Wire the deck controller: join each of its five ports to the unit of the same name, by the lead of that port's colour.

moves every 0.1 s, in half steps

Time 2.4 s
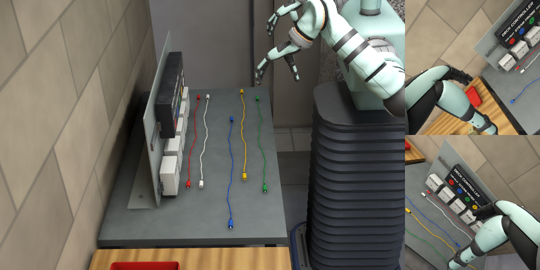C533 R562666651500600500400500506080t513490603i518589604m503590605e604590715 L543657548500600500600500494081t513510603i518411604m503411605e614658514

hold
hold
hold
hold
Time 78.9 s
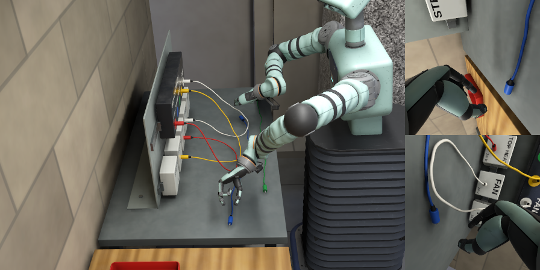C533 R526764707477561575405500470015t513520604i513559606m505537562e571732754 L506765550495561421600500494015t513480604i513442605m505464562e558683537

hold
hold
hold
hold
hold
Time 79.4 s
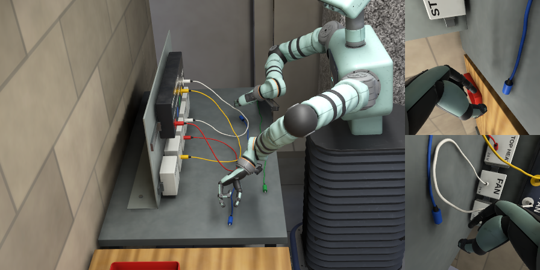C533 R526765707477562575404501471015t513520604i513559606m505537562e571733754 L506765550495561421600500494015t513480604i513442605m505464562e558683537

R500496502 L500496502
hold
hold
hold
R504512497 L504512501500504500500
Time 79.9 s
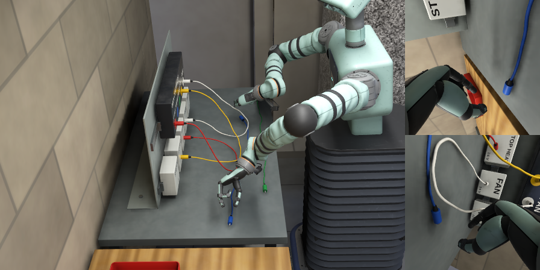C533 R525765708477562575404501471015t513520604i513559606m505537562e571732754 L506765550495561421600500494015t513480604i513442605m505464562e558683538

R503528494500498502500 L504528501500508500500
R505542489e493504491 L506540499500512502500
R504548487 L506546499500516502500
R505540491498498500500 L504542499500512500500
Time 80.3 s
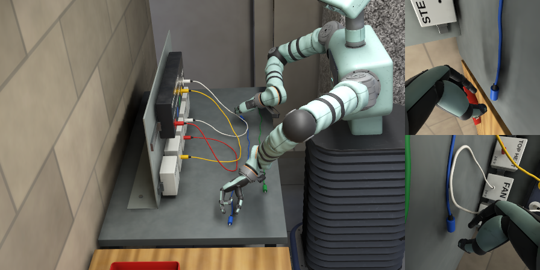C533 R526774705476561576405500470015t513520604i513559606m505537562e571735752 L506774550488561422599501485015t513480604i513442605m505464562e557689538

R503530495 L504530499500506500500
R502524500 L504522501e489516512
R504520499 L502518502e489512512
R505510493 L502510502e493508507
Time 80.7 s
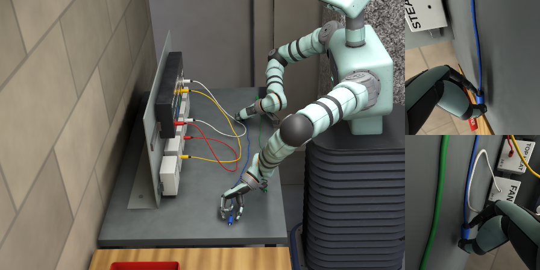C533 R526780705476562575405500469015t513520604i513559606m505537562e571735751 L507780550486561422599501483015t513480604i513442605m505464562e556692539

R506500487
hold
R504496497
hold
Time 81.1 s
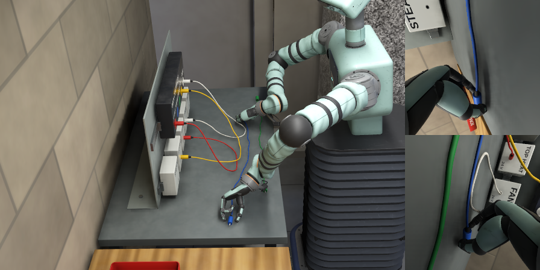C533 R527780703476562575405500469015t513520604i513559606m505537562e571737749 L507781550486561422599501483015t513480604i513442605m505464562e555693539

hold
Rt500502500i500496500 L501496504t500498500i500503500
R504498499t500508500i500494500 Lt500492500i500508500
Rt500511500i500494500 Lt500495500i500506500
Rt500505500i500493499 Lt501492498i501508498
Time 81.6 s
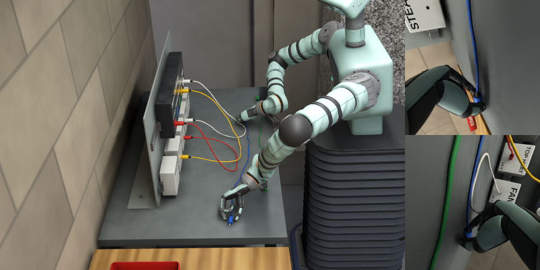C533 R527781703476562575405500469007t513526604i513554606m505537562e571737749 L507781550486561422599501483007t513475604i513447606m505464562e555693540

Rt500504500i500494500 Lt499500500i500502500
Rt501504498i501493498 Lt500499500
Rt502516495i503483494m500500498 Lt500492498i501509497m500500499
Rt503527488i505474487m500500497 Lt502480493i503520491m500500498
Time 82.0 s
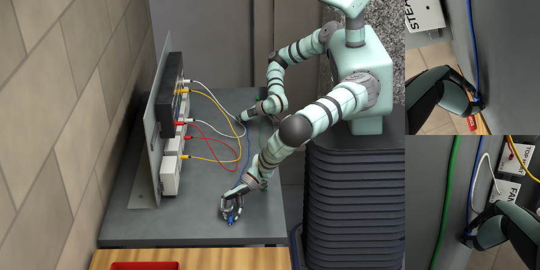C533 R527781703476562575405500469003t513527604i513550605m505537562e571737749 L507781550486561422599501483005t513474604i513449605m505464562e555693540

Rt504530486i506472485 Lt503473488i505526486m500500497
R502494502m500500497 L503494504i505524487
R507484507m500500497 L508484511i505524488m500500497
R512470512 L515468518
